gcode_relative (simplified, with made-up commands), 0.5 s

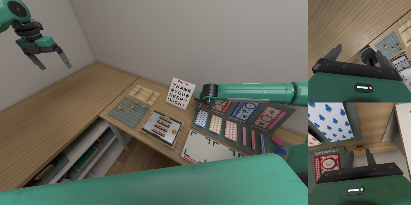R 545 -385 32, 39 -29 -87, 60 80 0, 38. L 644 412 299, 0 0 -100, 0 -100 0, 110. Camera 132 -9 563, 65 -8 -76, -12 -99 0

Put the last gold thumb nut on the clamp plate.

T1 G91 G1 X9.4 Y-4.4 Z-15.9
